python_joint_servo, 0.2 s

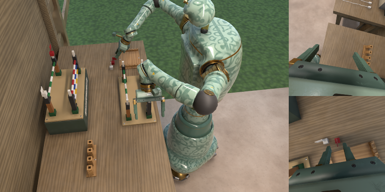R joints 110 66 -126 113 -140 58 53, 514 -360 84, 50 -4 -87, -10 -99 -1, 38. L joints 140 56 -121 120 149 -140 18, 396 367 294, 1 50 -87, 100 -1 1, 110. Torso joints 349. Base. Camera 517 1054 1188, -9 -67 -74, -99 14 0
right.servo_j([1.913, 1.155, -2.205, 1.964, -2.450, 1.017, 0.918])
right.gripper.move(0.038)
left.servo_j([2.435, 0.983, -2.114, 2.095, 2.601, -2.444, 0.306])
left.gripper.move(0.110)
torso.move(0.349)
base.move(0.000, 0.000, 0.000)

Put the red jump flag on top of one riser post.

right.servo_j([1.847, 1.116, -2.193, 1.898, -2.460, 0.961, 0.951])
